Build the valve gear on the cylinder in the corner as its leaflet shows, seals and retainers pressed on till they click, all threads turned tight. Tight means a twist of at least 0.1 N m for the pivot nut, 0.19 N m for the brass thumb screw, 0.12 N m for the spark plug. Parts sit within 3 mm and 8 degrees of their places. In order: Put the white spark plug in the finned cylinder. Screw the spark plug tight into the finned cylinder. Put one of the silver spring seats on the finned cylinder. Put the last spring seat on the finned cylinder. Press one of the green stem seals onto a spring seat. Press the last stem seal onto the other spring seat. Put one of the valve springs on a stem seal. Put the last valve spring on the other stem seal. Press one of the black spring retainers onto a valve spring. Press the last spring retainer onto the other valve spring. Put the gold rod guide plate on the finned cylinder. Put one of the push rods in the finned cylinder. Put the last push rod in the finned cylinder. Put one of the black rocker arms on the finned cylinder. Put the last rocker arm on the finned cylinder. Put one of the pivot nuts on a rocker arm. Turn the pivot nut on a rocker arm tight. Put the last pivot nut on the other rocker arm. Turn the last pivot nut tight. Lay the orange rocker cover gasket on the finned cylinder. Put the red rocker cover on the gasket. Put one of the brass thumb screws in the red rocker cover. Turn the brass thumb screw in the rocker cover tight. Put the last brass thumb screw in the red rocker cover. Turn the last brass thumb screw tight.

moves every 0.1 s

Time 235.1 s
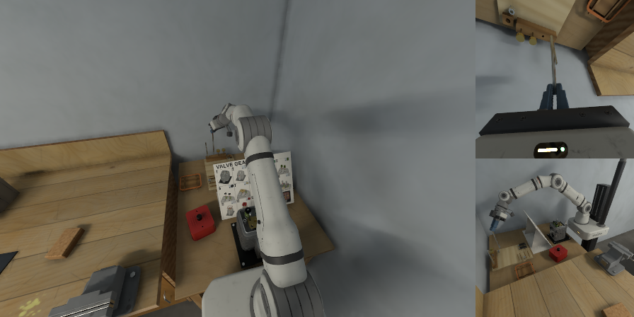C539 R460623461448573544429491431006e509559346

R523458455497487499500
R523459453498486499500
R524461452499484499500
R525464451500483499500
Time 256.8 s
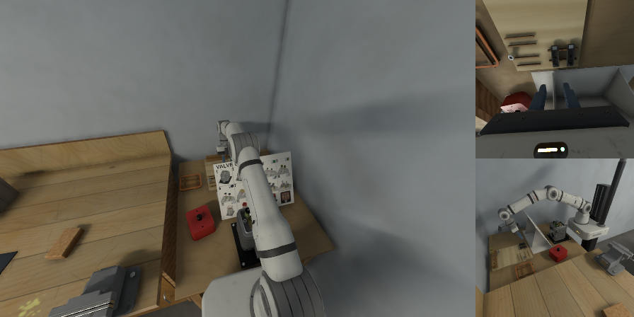C539 R484662423509593465597500524033e502582358

R500543500
R499532500
R500523500
R500512500
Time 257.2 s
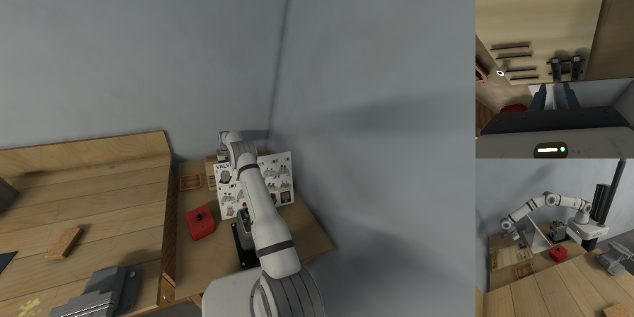C539 R484680424508593464597500523033e502591361

hold
hold
hold
R500500500
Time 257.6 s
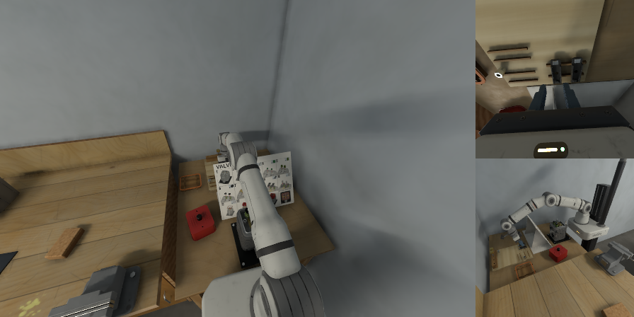C539 R484681424508593464597500523033e502592361

R501504501
R502510501500498499500
R502515502
R501517501500498500500
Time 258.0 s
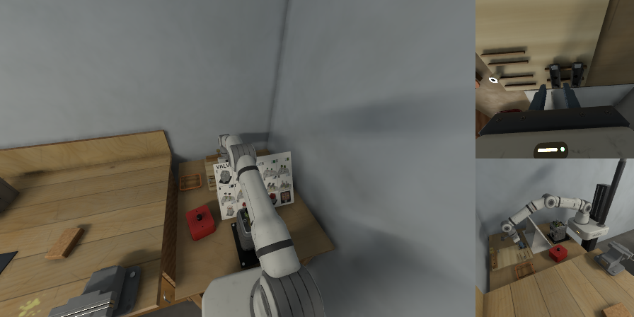C539 R485685424510593464597500525033e501595362

R501514501
R500510500
R500507500
R500506500
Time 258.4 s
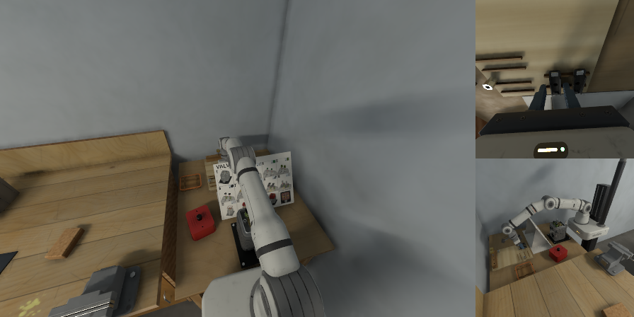C539 R485690424510593464597500526033e501598363

hold
R500502499
R500500499500500500466
hold
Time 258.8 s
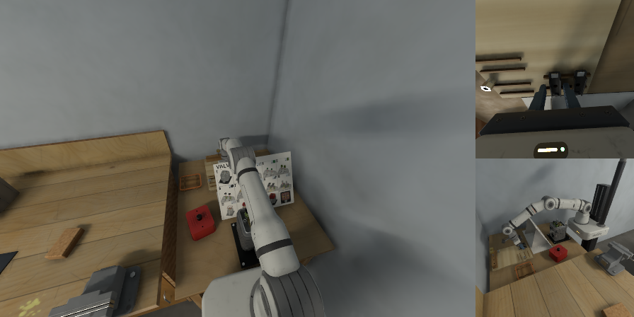C539 R485690424510593464597500526030e501599363

hold
hold
hold
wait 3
R500490500
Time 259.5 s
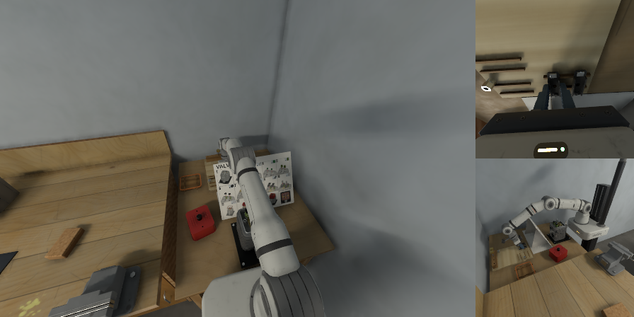C539 R485690424510593464597500526021e501599363

R500479500
R500465501501500500500
R500455501502500500500
R499445503503500501500
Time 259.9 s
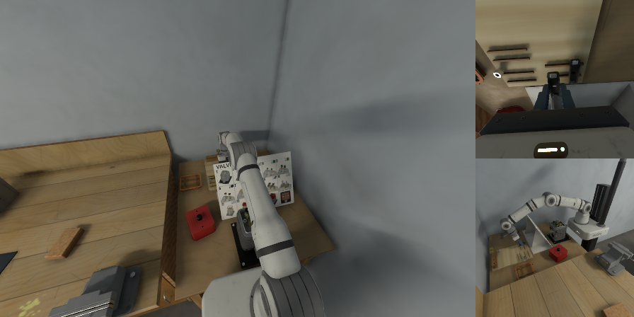C539 R485677425510593465597500526021e502590361

R499438504505500501500
R500435503507500502500
R500434500507500502500
R502435496507500502500
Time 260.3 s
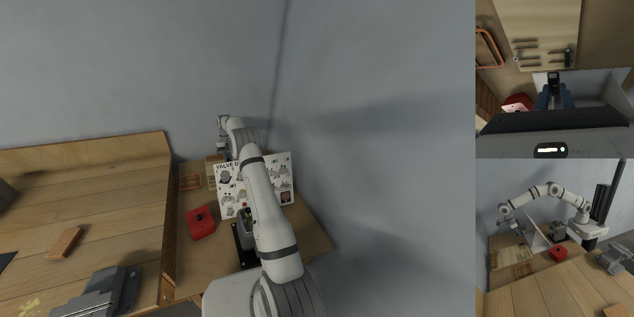C539 R484654426508596473597500526021e504572354

R504436491506500502500
R507439482505500501500
R509443472503501501500
R512453460
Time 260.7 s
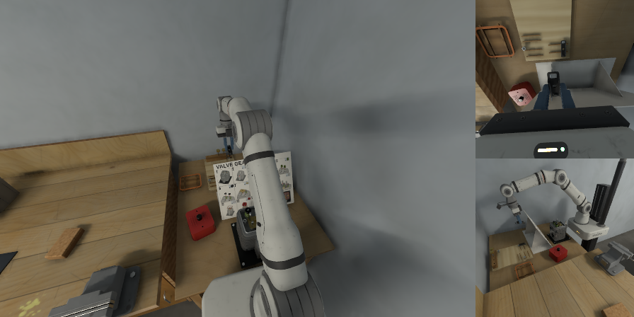C539 R487625418505598482597500525021e507552340

R515463450498500500500
R517476443496500499500
R517486439494500498500
R518496437494501498500
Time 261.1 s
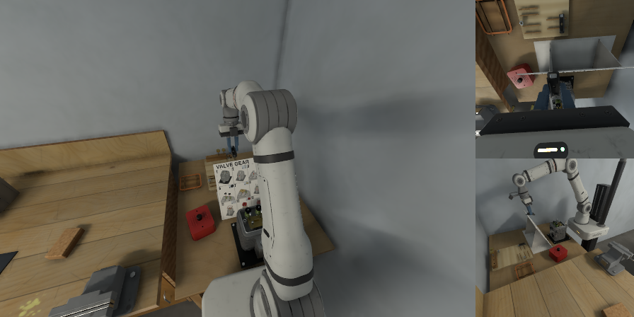C539 R493614396506597478597500525021e512535321

R518503436494501498500
R518510436494500499500
R517515438494500499500
R517519439494501498500
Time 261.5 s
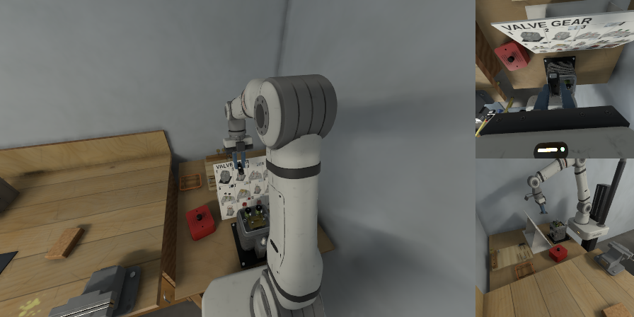C539 R500618369507595471597500525021e517526303

R517522440494501498500
R517525442495500499500
R515528445496500499500
R512527454
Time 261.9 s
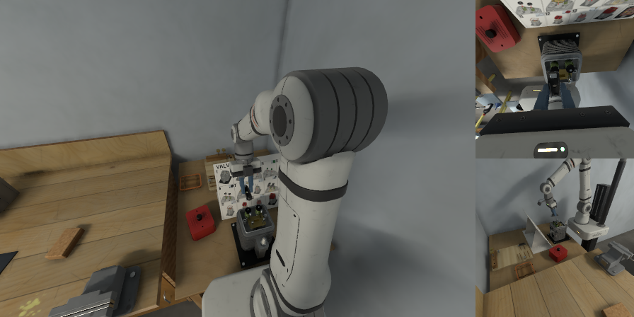C539 R507628345509593465597500524021e520522290

R509524465
R506522481
R503519492
R500511498
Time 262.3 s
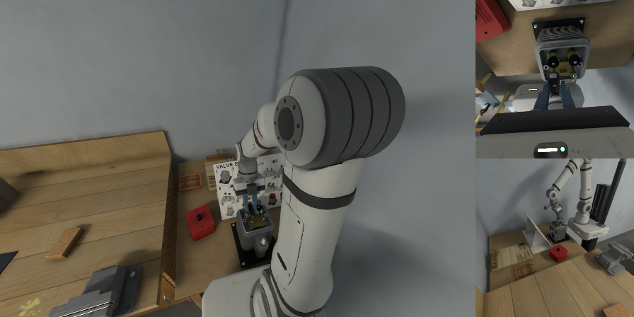C539 R509638335509593464597500524021e520521289

R500503500
hold
hold
hold
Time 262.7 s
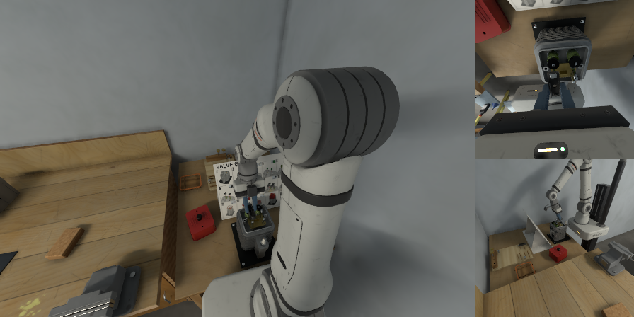C539 R509639335509593464597500524021e520521289

hold
R500502499499500500500
R500506499
R500510499
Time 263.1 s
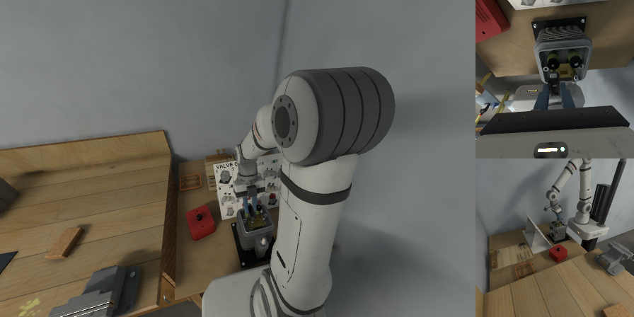C539 R509640335509593463597500524021e520522291

R501511499
R501512499
R500512500
R500510500
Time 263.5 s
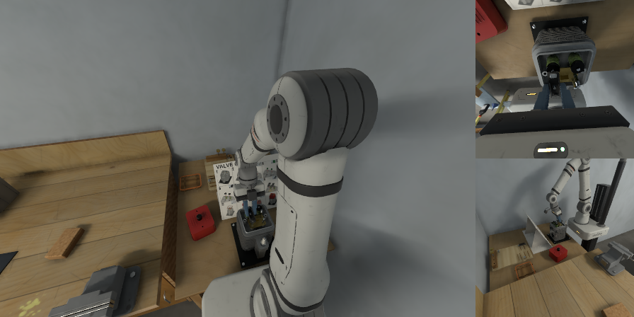C539 R509645335509593463597500524021e519523294

R500507500
R500504500
hold
hold
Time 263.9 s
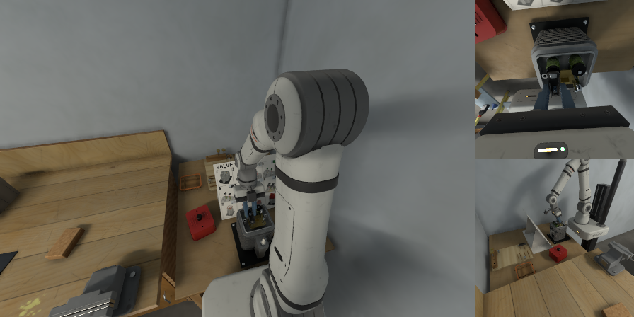C539 R509647335509593463597500524021e519523296

R500503500500500500510
R500503500500500500509
hold
hold
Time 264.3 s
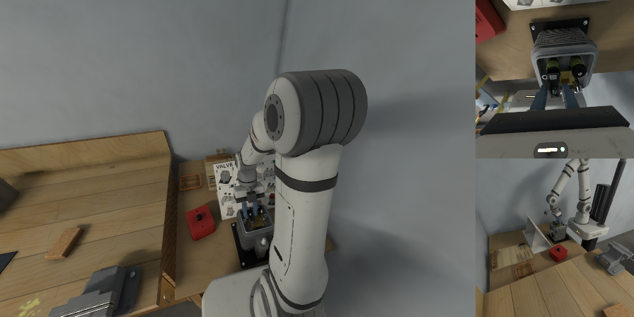C539 R509647335509593463597500524030e519523296

hold
R500499499
hold
hold
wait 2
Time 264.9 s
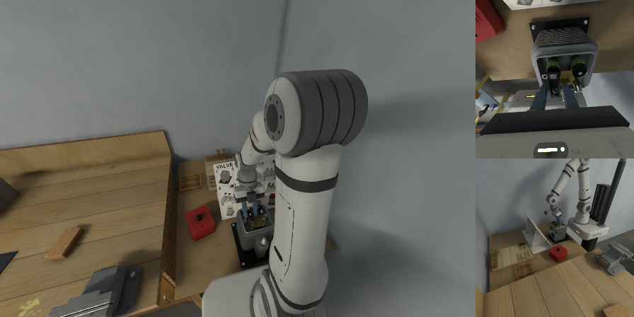C539 R509647335509593463597500524030e519523296

R500490500
R500479502
R498470511
R495467523
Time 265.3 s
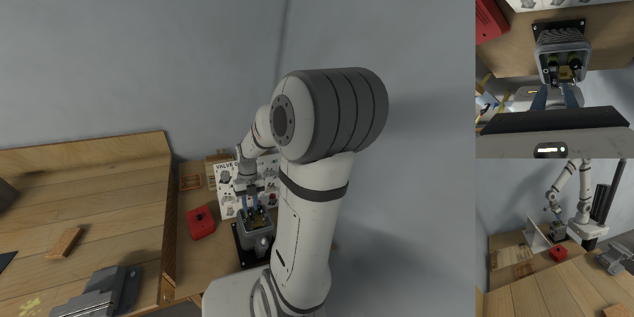C539 R509638338509593464597500524030e520522292

R492466539501501500500
R490468551502501501504
R488471558504501501500
R487474561505500501500
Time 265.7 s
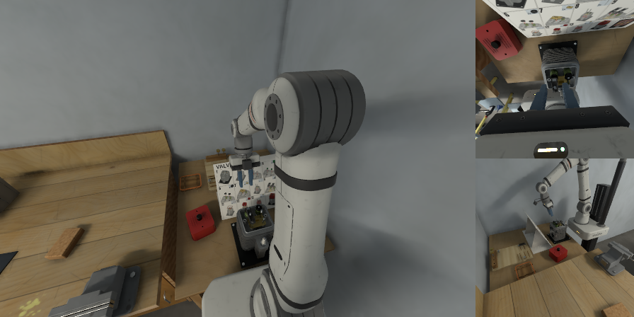C539 R505626356508594466597500523030e519524297

R487478562506500501500
R487482563506500501500
R487488564506500501500
R487494565506500501500
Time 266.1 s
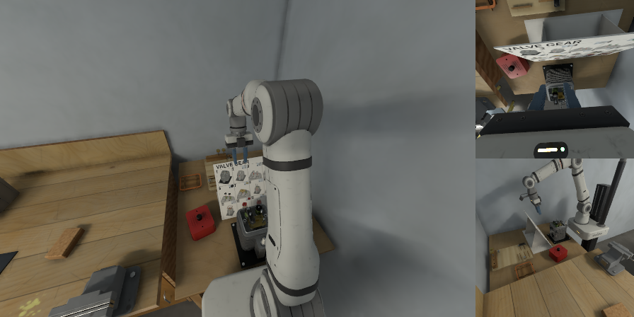C539 R500617385507597475597499523034e516529311

R489503565505500501500
R490513564
R492527559500500500500
R495539553498500499500
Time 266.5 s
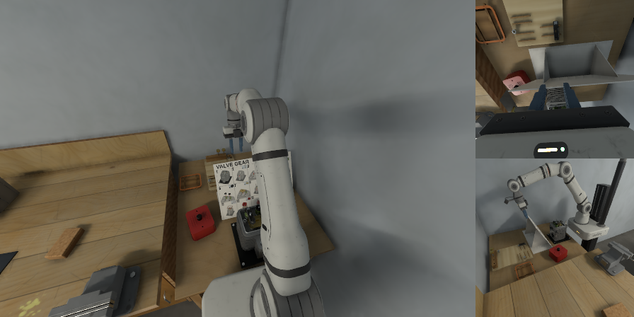C539 R496624410506597477597499523034e512544332

R498549543496500499500
R499556534495499499500
R500561525494499499500
R501564518494500499500
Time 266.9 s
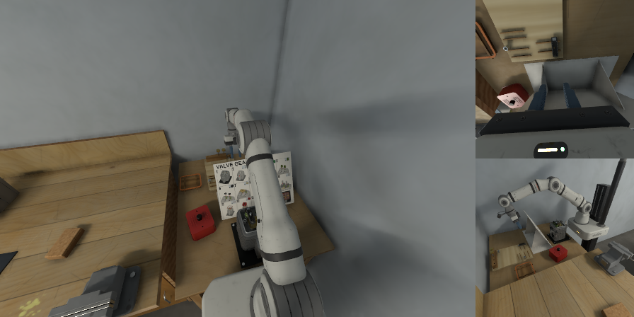C539 R496647424508595469597500523034e509567352

R502566512495500499500
R502564508497500499500
R501555505498500500500
R501545502499500500500
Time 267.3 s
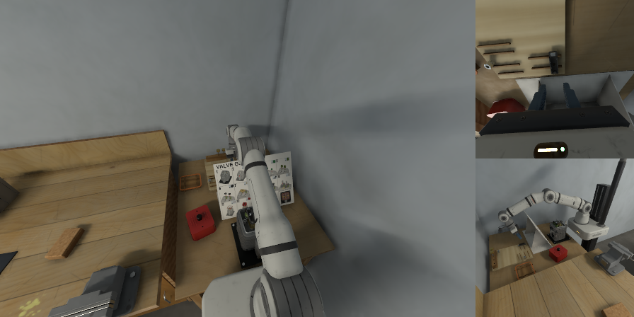C539 R496672427509593463597500523034e508587361

R500533500
R500523500
R500512500
hold
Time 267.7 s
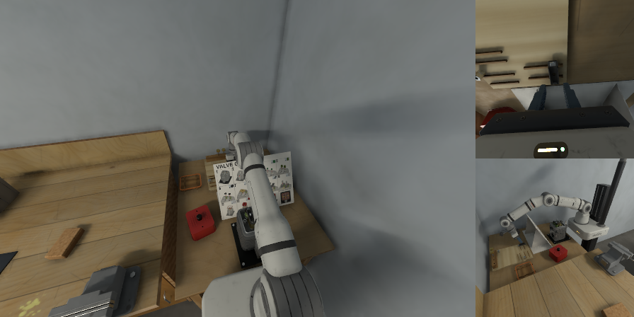C539 R496681427509593464597500523034e508593363

hold
hold
hold
R500507500
R500513500
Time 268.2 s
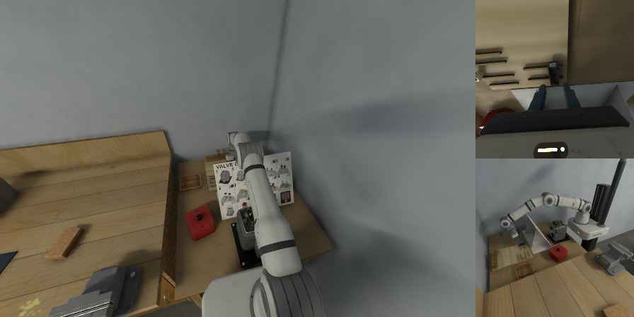C539 R496682427509593464597500523034e508594363

R500516500
R500514500
R500512500
R500509500
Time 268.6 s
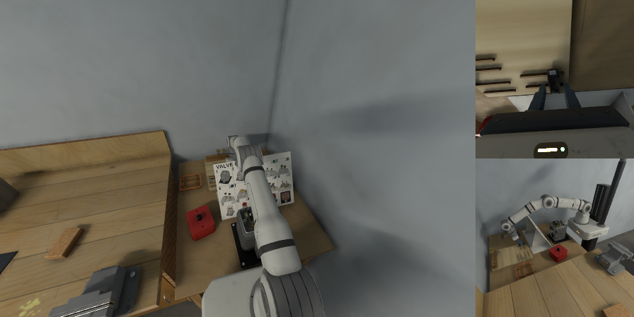C539 R496689427509593464597500523034e508598364

R500506500
R500504499
hold
R500501500
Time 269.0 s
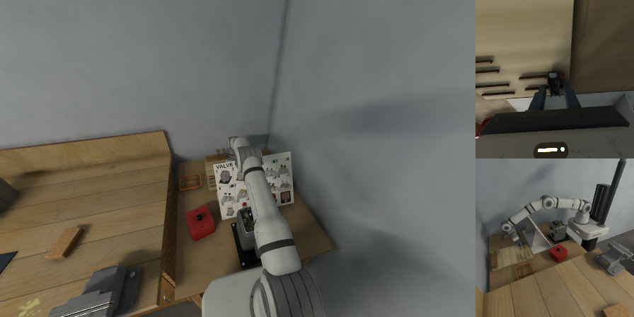C539 R496690427509593464597500523034e508599364

R500500500500500500466
hold
hold
hold
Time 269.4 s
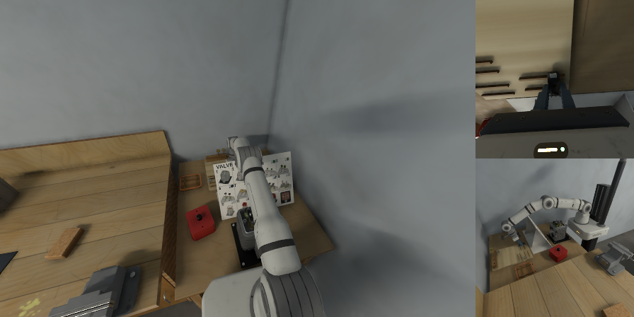C539 R496690427509593464597500523022e508599365

hold
hold
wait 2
R500490500
R500479500
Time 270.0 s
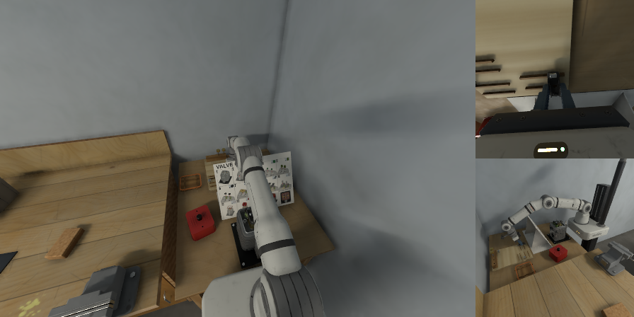C539 R496688427509593464597500523021e508598364

R500465500
R500455501501500500500
R499445503503500501500
R499438503505500501500
